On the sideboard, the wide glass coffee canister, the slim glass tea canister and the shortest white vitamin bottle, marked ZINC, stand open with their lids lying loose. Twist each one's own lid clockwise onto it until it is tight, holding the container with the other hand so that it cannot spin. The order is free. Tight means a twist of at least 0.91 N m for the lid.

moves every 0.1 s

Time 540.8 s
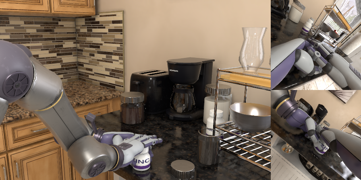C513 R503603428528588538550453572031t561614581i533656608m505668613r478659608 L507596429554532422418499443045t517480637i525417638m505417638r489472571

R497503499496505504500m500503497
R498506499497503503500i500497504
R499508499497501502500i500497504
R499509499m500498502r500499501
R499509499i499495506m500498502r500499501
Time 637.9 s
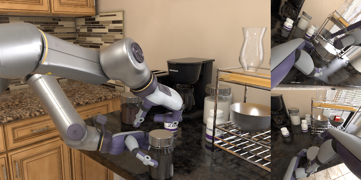C513 R520561418489589544598503519069t517490636i528614638m505537599r489531588 L521588418577534446442501418063t516487637i526407638m505407638r485409633

R499511500t499507501 Li500518498r499505500
R499517500i500495500 Li500518498r499505500
R499520500t500503500i500496500 Li500518498r499505500
R499519500i500499500 Li500518498r499505500
R499516500t500510501i499490501m500499497r500499497 Li500518498r499505500
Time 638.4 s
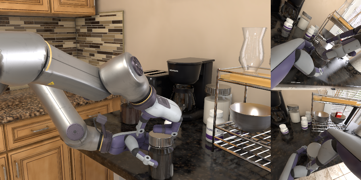C513 R519570418489589544598503519058t517497637i528607639m506536599r489531588 L521588418577534446442501418063t516487637i526407638m506407638r485409634

R499512500t500501500i500498500m500500499r500499500 Li500518498r499505500
R499510500t500509501i499491501m500499497r500499497 Li500518498r499505500
R500508500t500495499i500504499m500501502r500501502 Li500518498r499505499
R500506500500500501500 Li500518498r499505499
R499506501i500505499 Li500518498r499505500
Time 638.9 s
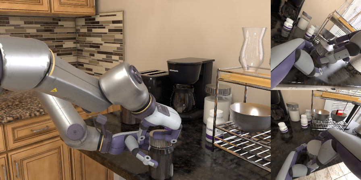C513 R519574418490589544598502518054t516500637i527604639m505536597r489531588 L521588418577534446442501418063t516487637i526407638m505407638r485409633

Rm500501502 Li500518498r499505500
Ri500501500m500501502 Li500518498r499505500
Rm500501503 Li500518498r499505500
Rt500497500i500501500 Li500518498r499505500
R498503501500499501500i500502500 Li500518498r499505500
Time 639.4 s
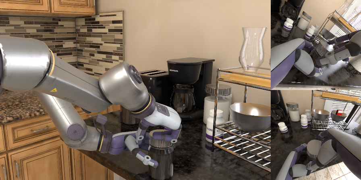C513 R519574418490589544598502518059t516495637i528607638m506536599r489531588 L521588418577534446443501418063t516487637i526407638m506407638r485409634

R497501501500499500500 Li500518498r499505500
R497500501t500499500 Li500518498r499505500
Li500518498r499505500
R499502500 Li500518498r499505500
R499504500500500501500m500500499 Li500518498r498505499
R499506500500500502500 Li500518498r498505499
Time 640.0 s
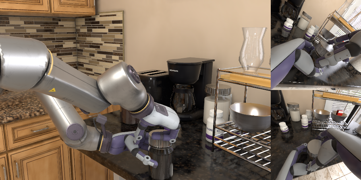C513 R518574418490589544598502519062t516494637i528608638m505537600r489531588 L521588418577534446442501418063t516487637i526407638m505407638r485409634

R499509500500500503500t501503500i500498500 Li500518498r498505500
R499512500500500504500t500505500i499495500m500499499 Li500518498r498505500
R499515500500500504500t500505500 Li500518498r498505500
R498518500500501504500t500505500i500495500 Li500518498r498505500
R498520500500501505500t500505500i500501500 Li500518498r498505500
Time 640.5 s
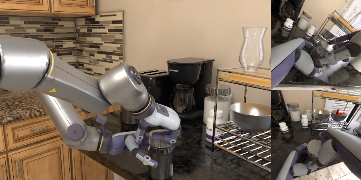C513 R519574418489588545598502519054t517500637i527603638m505536599r489531588 L521588418577534446442501418063t516487637i526407638m505407638r485408633

R498522500500500506500t500505500 Li500518498r498505500
R497524500500500507500t500505500 Li500518498r498505500
Rt500505500 Lt504469495i500518498r498505500
R497525500499501507500t500505500 Li500518498r498505500
Rt500504500 Li500518498r498505500
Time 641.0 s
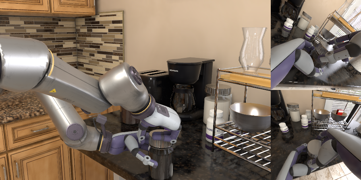C513 R519574418489588545598503519047t517507637i527605638m505536598r489531588 L521588418577534446443501418063t516487637i526407638m505407638r485408634

Rt500504500 Li500518498r498505500
Rt500504500 Li500518498r498505500
Rt500504500 Li500518498r498505500
Rt500504500 Li500518498r498505500
R496524500t500503500 Li500518498r498505500
Rt500503500 Li500518498r498505500
Li500518498r498505500
Rt500502500 Li500518498r498505500
Rt500502500 Li500518498r498505500
Rt500502500 Lt505469495i500518498r498505500
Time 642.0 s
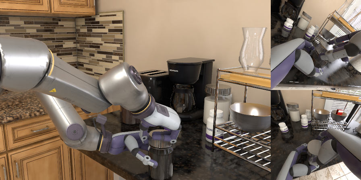C513 R519574418489589545598503518037t517517637i527605638m505536598r489531588 L521588418577534446443501418063t516487637i526408638m505407638r485409634

Rt500502500 Li500518498r498505500
Rt500502500 Li500518498r498505500
Li500518498r498505499
Li500518498r498505499
Rt500501500 Lt504469494i500518498r498504500
Rt500501500 Li500518498r498504500
Rt500498500i500498500 Li500518498r498504500
Rt500504499i499491501m500500499r500499498 Li500518498r498505500
Rt501515497i499481501m500498495r500498495 Li500518498r498505500
Rt502526494i498471499m500498495 Li500518498r498505500
R496524500500501507500t502527494i498470498m500498495r500499495 Li500518498r498504500
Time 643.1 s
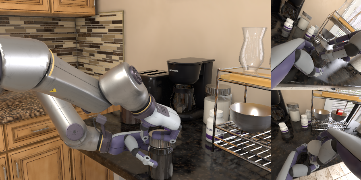C513 R519574418489589545598503518030t517520636i527598639m506535594r489529584 L520588418577534446443501418063t516487637i526408638m505407638r485409634

R496524500500503507500t502529493i498471497m500498495r500499495 Li500517498r498504500
R496524500500506506500i498471497m500498495r500499495 Li500517498r498504500
R495524500500507506500i498472497m500498495r500499495 Li500517498r498504500
R495524500501508506500m500498495r500499495 Lt505469494i500517498r498505500
R496524501501508506500m500498495r500499495 Li500517498r498505500
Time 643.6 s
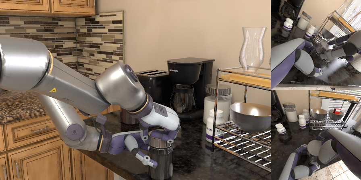C513 R519574418492588546599503512030t514520637i527596639m505536592r489528578 L520588418577534446442501419063t516487637i526408638m505407638r485408634

R496524501500508506500m500498495r500500495 Li500517498r498505500
R496524501500509505500 Li500517498r498505499
R496524501501508505500m500498495r500500497 Lt507469495i500517498r498505499
R496524500501506505500 L500501501i500517498r498505500
R497524500 Li500517498r498505500
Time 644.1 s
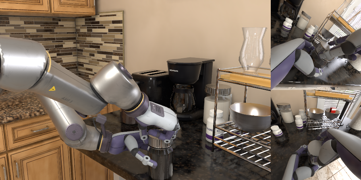C513 R519574418496588547600503503030t511520636i527596639m505538591r489528571 L520588418576534445441501419063t515487637i526408638m506407638r485408633

Rm500499495 Li500517498r498505500
Li500517498r498505500
R497524500501505505500 Li500517498r498505500
R497524501501507505500 L500501500i500517498r498505500
R497524501501509505500 Li500517498m499508499r498505499
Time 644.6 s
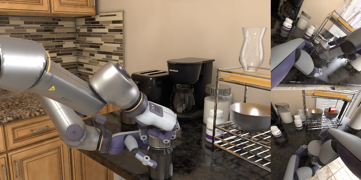C513 R519574418497588547600503499031t510521636i527596639m505539589r489528571 L520588418576534445441501419063t515487637i526408638m505407638r485408634

R497524501501511505500 L499501500i500517498m499508499r498505499
R497524501501510505500 Lt508469494i500517498m499508499r498505499
Li500518498r498505500
L500501500i500518498m499509499r498505500
Lt508470495i500518498m499509499r498505500
Li500518498m499509499r498505500
R497524500501505504500 Li500518498m499509499r498505500
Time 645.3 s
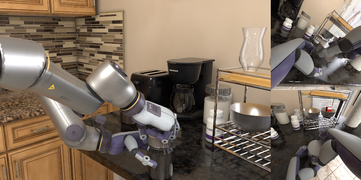C513 R519574419500588547600504493031t510521636i527596639m506540589r489528571 L520588417576534445441501419063t516487637i526407638m505406638r484407634

R497524501501508504500 Li500518498m499509499r498505500
R497524501502510505500 L499501500i500518498m499509499r498505500
R497524501502511505500 L499501500i500518498m499509498r497505499
R497524501501510504500 Li500518498m499509498r497505499
L499501500t509470495i500518498m499510498r497505499
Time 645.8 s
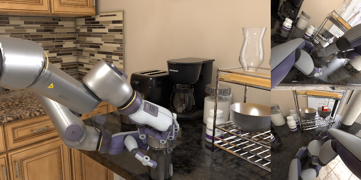C513 R518574419505588547598503483031t509521636i527596639m505540589r489528571 L520588417576534445441501419063t516487637i526407638m506406638r484407633

Li500518498m499510499r497505500
Li500518498m499510499r497505500
Li500518498m499510499r497505500
R497524501502505504500 Li500519498m499510498r497505500
R497524502502508504500 L499501500i500519498m499510498r497505500
R497524502502510505500m500498498 Li500519498m499510498r497505500
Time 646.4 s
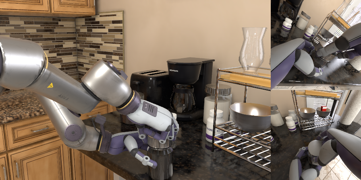C513 R518574419507588547598503480031t508521636i527596639m506540589r489528571 L520588417576534445441502419063t516486637i526407638m506406638r484406634

R497525502502511505500 L499501500i500519498m499510498r497505500
R497525502502510504500 Li500519498m499510498r497505500
R496525502502507504500 L499501500i500518498m499510499r497505500
Li500518498m499510499r497505500
R497524501503504505500 Li500518498m499510499r497505500
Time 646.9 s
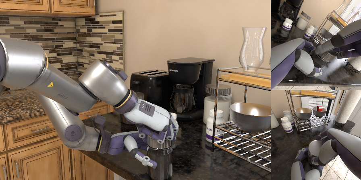C513 R519574419512588546596502472030t510521636i526594639m505541590r489528571 L520588417576534445441502419063t516486637i526407638m505406638r484406634

Li500519498m499510498r497505500
Li500519498m499510498r497505500
Li500519498m499510498r497505500
R497522501 Lt509470495i500518498m499510498r497505500
R498519501502503504500 Li500518498m499510499r497505500
R498515501502502503500 Li500518498m499510499r497505500
R499510500502502503500t506519497i499483499m500498498 Li500519498m499510499r497505500
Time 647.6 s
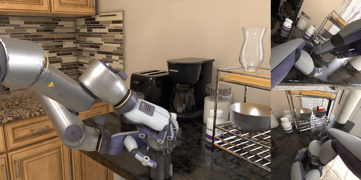C513 R519574419512588545596502472030t510521636i526594639m506541590r489528571 L520588417576534445441502419063t516486637i526407638m506406638r484406634

R500506500502501502500t501505500i500496500m500500499 Li500519498m499510498r497505500
R500502500501501501500t500499500i500501500m500501500 L500502500t506480498i500512499m499506499r499503500
R500500499501502500500t500499500i500502500m500500501 Lt501495500i500503500m500501500r500501500
R500498499t500499500i500501500m500499500 Lt499500500i500499500m500499500r500498500
R500498499501501500500t500498500i500501500m500500499 L500500499t498501500i500498500m500498500r500497500
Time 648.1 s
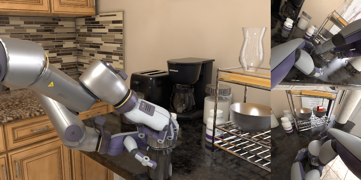C513 R519574419511588545596502472035t510518636i527598639m506541591r489528571 L520589417577534446442501418066t517488637i526406638m506406638r484407634

Rt502490500i501506500m500499502r500500505 Lt499501500i500498500m500497500r500497500
Rt504480500i501514499m500498503r500501510 Lt499502500i500498500m500497500r500497500
Rt505479501i502515499m500497503r500501510 Lt500508500i501494500m500494500r499493500
Rt504486500i501509499m500497503r500502510 Lt500513500i501489500m500489500r499489500
R500499500i500501500m500498504r500502508 L501500500t500515500i501491501m500487500r499486500
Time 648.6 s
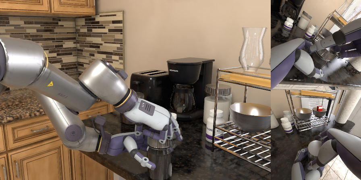C513 R519573419512588546596502471064t515496637i528614638m505538594r489529582 L520589417577534446443500418081t516496637i527398638m505398638r484398634

R500498499500499500500i499497501m500499504 L502500499499500498500i501492500m500492500r499492500
R500497498499497500500t501500500i500496501r500501503 L504501497498500497500i500498500m500498500r500498500
R499496497499495500500i500495500 L507502495496500495500
R499495496499493500500 L510502494495500493500
R500495496499490500500 L511503493495500493500
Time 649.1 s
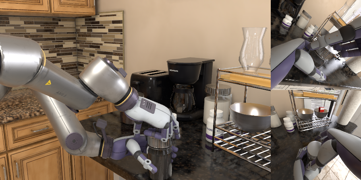C513 R518572418508589545598502478061t516495637i528607638m505537598r489530588 L523589415579526445443500418098t516506637i528392638m505391638r483391634

R501496497499487500500 L511503493495500493500
R501497498500486500500 L510502493495500493500
R501498499500486500500 L508501494496500495500
R501499499500486500500 L507500495497500496500
R501499499500486500500 L505500496497500497500t500497500i500503500m500503500r500503500
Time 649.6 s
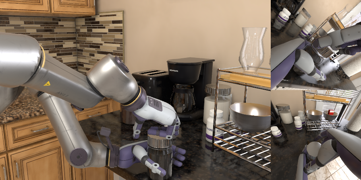C513 R518570417497589545600502504061t516495637i528607638m505537598r489530588 L528589412581513443443500418098t516506637i528392638m506391638r483391634

R501499499500487500500 L504500497498500498500t500496500i500504500m500504500r500505500
R501499500500488499500 Lt500496500i500499500m500504500
R502499500500492500500 Lt500502500m500504500r500505500
R501500500500495500500 Lm500504500r500505500
R500500500 Lm500504500r500505500
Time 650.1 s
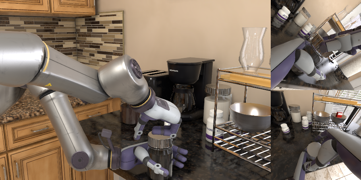C513 R518570417488589544598502522061t516495637i528607638m506537598r489530588 L529589411581511443443499418094t516505637i528391638m506397638r484398634

Lm500504500r500505500
Lt500501500m500504500r500505500
Lm500505500r500505500
Lm500505500r500505500
Lm500505500r500505500
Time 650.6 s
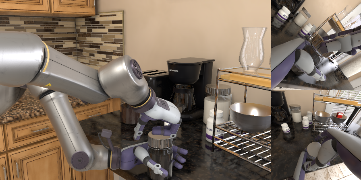C513 R518570417488589544597502522061t516495637i528607638m505537598r489530588 L529589411581511443443499418093t516508637i528391638m506404638r484406634

Lm500505500r500505500
Lm500505500r500505500
Lm500506499r500505500
Lm500506499r500505500
Lm500505500r500505500
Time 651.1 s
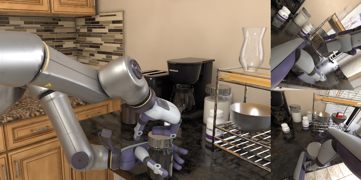C513 R518570417488589544597502522061t516495637i528607638m505537598r489530588 L529589411581511443443499418089t516508637i528391638m505412638r485413634

Lm500505500r500505500
Lm500505500r500505500
Lm500505500r500505500
R500501500 Lm500505500r500505500
R500504500499500500500 Lm500505500r500505500
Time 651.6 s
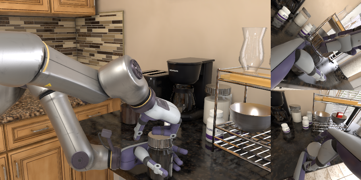C513 R518570417488589544597502522061t516495637i528607638m506537598r489530588 L529589411581511443443499418085t516508637i528391638m506420638r486421634

R500507499498500500500 Lm500505500r500505500
R500510499498500500500 Lm500505500r500505500
R500510500498500500500 Lm500505500r500500499
R500509500 Lm500505500
R500508500499500501500 Lm500505500r500499500
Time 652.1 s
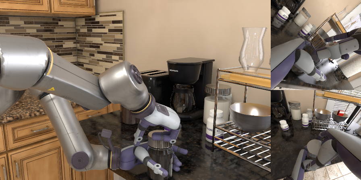C513 R518574416489590541597502522061t516495637i528607638m505537598r489530588 L529589411581510443443500418081t516508637i528391638m506428638r486424634

R499509500500500503500m500500501 Lm500505500
R499512500t500504500i500495500 Lm500505500
R499515499499500504500t500505500i499494500m500500501 Lt500492502i500504501m500501500r499493500
R498518499499501505500t500505500 Lt501479503i499511502m500503498
R498521500500501506500t500505500i500495500 Lt501468502i499517502m500507496
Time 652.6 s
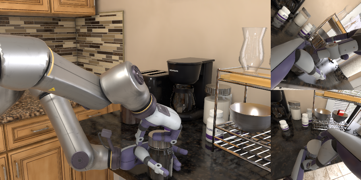C513 R519574416488590542598503522053t517500637i527602638m506536597r489530588 L529589411581511443443500418072t516502638i527395639m506431638r485418634

R497523500t500505500i500499500 L501501500t501472501i499516501m500509495
R497525500499500506500t500505500 Lt500481500i499513501m500511495
R496527500499500507500t500505500 Lt499487500i500510501r500501499
Rt500504500 Li500508501
Rt500504500 Li500507501r500502500
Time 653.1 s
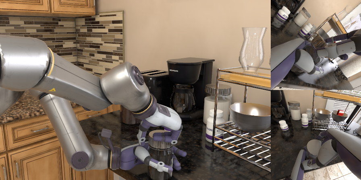C513 R519574416488590542598502522045t517507637i527601638m506536596r489530588 L529589411581510443443499418051t517486639i527404640m506433637r485417633

Rt500504500
Rt500504500
Rt500504500 Lt498489500i500508500m500509496r500498500
Rt500504500
hold
Rt500503500 Lt498490500i501505501r500501500
Rt500503500 Li501504501r500503500
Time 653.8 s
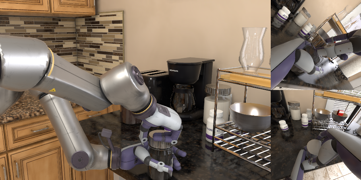C513 R519574416489590542598502522038t517514637i527601638m505536596r489530588 L529589411581511443443499418049t517485639i526405639m506433637r485416634

Li501505501m500509497
Rt500502500 Li501507501m500508497r500499500
Rt500502500 Li501507501r500497500
Rt500502500 Lt498490500i501507500
Rt500502500 Li501507501r500500499
Li501506501r500503500
Rt500502500 Li501506501r500504500
